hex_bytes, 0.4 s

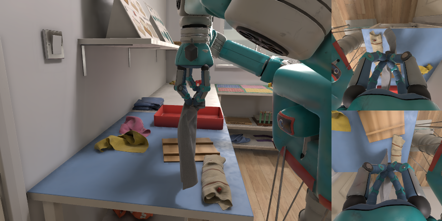R 98 108 708, -1 100 0, 57 0 -82, 3, tips 0 -9 120, 9 0 119, 0 8 120, -3 0 117. L 62 107 515, 0 100 -1, -82 0 -57, 6, tips 0 9 119, 9 0 119, 0 -10 120, -8 0 119. Base. Camera 371, 0 24 97, 100 0 0

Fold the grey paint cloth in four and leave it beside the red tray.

800800800800800800FFF800800800800800800800800800800800800800800800800800800FFF800800800800800800800800800800800800800800800
